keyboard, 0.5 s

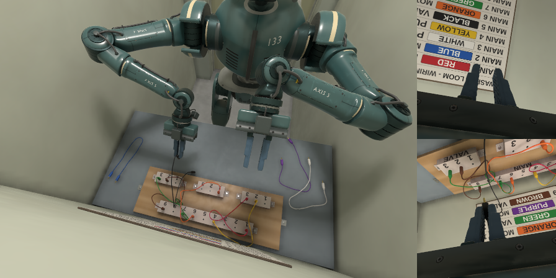R -154 681 270, -19 76 -62, 96 0 -30, 8. L 78 456 152, -19 57 -80, 97 -1 -24, 22. Base. Camera 906, -6 90 43, 100 6 0

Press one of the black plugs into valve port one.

R> a36 f104 s46 k1 q2 x8
